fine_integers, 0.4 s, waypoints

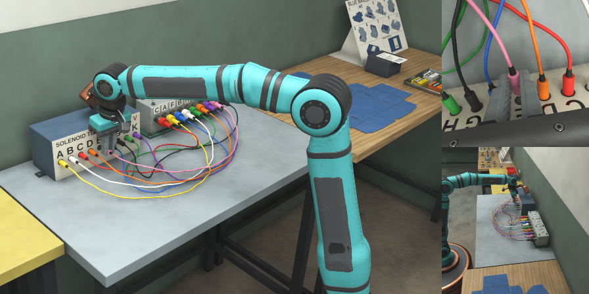R 792 77 69, 17 -4 -99, 22 97 0, 12. Camera -126 1131 865, 41 -77 -49, -86 -50 6
79248,7696,6930,3323,29537,-295,1235

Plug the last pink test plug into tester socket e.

79750,7593,6330,3561,29477,-319,34
